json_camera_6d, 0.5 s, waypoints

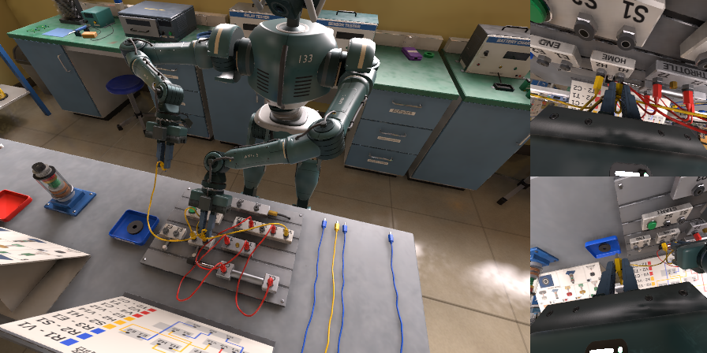R -313 -39 761, -17 96 20, 96 21 -17, 13. L -173 164 710, -19 98 8, 96 20 -17, 12. Base. Camera 710, 1 -67 -74
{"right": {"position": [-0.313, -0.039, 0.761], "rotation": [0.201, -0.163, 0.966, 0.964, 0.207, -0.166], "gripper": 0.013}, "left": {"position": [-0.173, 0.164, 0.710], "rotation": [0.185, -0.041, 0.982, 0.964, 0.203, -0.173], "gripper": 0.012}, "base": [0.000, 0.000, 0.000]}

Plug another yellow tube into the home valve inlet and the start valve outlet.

{"right": {"position": [-0.313, -0.039, 0.761], "rotation": [0.201, -0.164, 0.966, 0.964, 0.207, -0.166], "gripper": 0.000}, "left": {"position": [-0.173, 0.173, 0.719], "rotation": [0.186, -0.046, 0.981, 0.963, 0.204, -0.173], "gripper": 0.000}, "base": [0.000, 0.000, 0.000]}
